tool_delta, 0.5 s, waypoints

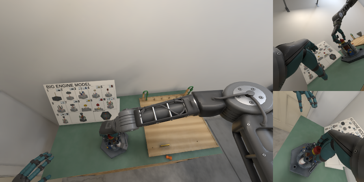R -135 567 154, 0 100 0, -99 0 15, 35, tips 14 22 124, 24 72 126, 6 72 125, -10 40 64. L -390 568 16, 34 64 68, -27 76 -59, 96, tips 15 12 123, 21 -106 124, 4 -106 125, -13 -107 122. Base. Camera 717, 0 78 62, 100 0 0

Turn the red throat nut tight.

R500502497500500421499t500499500i500500500m500500500r500500502 L500499499500500500500 B500500500
